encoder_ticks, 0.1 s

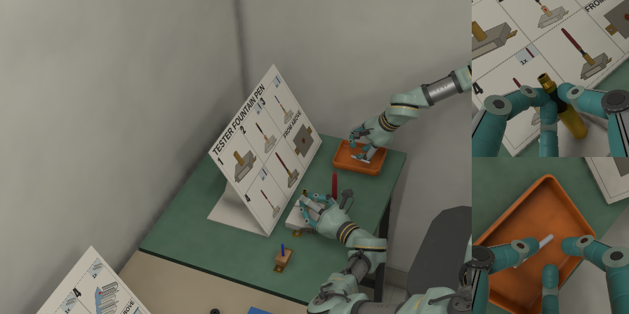R joints 89 74 -116 101 -135 46 -82, 525 -478 865, 52 -3 -85, 37 -89 26, 27, tips 0 -21 146, 18 11 147, -19 11 147. L joints 53 -2 -101 80 -18 -82 -142, 568 -186 903, 92 -38 0, -38 -92 0, 4, tips 0 16 145, 5 -5 144, -4 -4 142. Torso joints 388. Base. Camera 15 921 2166, 42 -62 -66, -86 -49 -9
3062,2887,724,3198,518,2566,1112,27,0,-21,146,18,11,147,-19,11,147,2649,2021,895,2962,1845,1116,431,4,0,16,145,5,-5,144,-4,-4,142,388,0,0,2048

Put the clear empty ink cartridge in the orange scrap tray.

3070,2898,725,3206,534,2565,1093,28,0,-22,146,19,11,147,-19,11,147,2649,2021,894,2961,1845,1117,431,26,0,-11,128,-24,14,116,22,13,118,388,0,0,2048
